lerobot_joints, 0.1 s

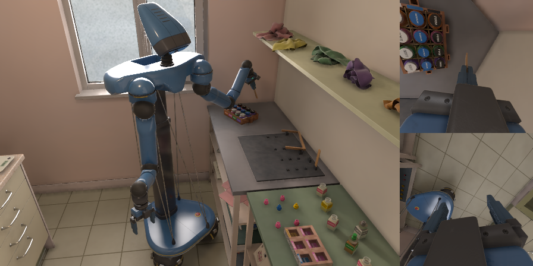R joints 45 1 116 0 -113 -45, 336 -470 832, 5 -5 -100, 0 -100 5, 94. L joints 95 48 92 5 -114 69, 42 841 1108, 4 44 -90, 31 85 43, 3. Torso joints 641. Base. Camera 1263 -990 1947, -61 61 -50, 71 70 -2
{"right_j1.pos": 45.0, "right_j2.pos": 1.4, "right_j3.pos": 115.8, "right_j4.pos": 0.2, "right_j5.pos": -113.1, "right_j6.pos": -44.9, "right_grip.pos": 100, "left_j1.pos": 95.0, "left_j2.pos": 48.1, "left_j3.pos": 91.5, "left_j4.pos": 4.8, "left_j5.pos": -113.6, "left_j6.pos": 69.2, "left_grip.pos": 3, "t1.pos": 640.7, "forward.pos": 0.0, "left.pos": 0.0, "turn_left.pos": 0.0}

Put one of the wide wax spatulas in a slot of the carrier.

{"right_j1.pos": 44.9, "right_j2.pos": 1.4, "right_j3.pos": 115.8, "right_j4.pos": 0.1, "right_j5.pos": -113.1, "right_j6.pos": -44.9, "right_grip.pos": 100, "left_j1.pos": 97.6, "left_j2.pos": 54.7, "left_j3.pos": 78.1, "left_j4.pos": 2.3, "left_j5.pos": -113.6, "left_j6.pos": 68.0, "left_grip.pos": 0, "t1.pos": 640.7, "forward.pos": 0.0, "left.pos": 0.0, "turn_left.pos": 0.0}
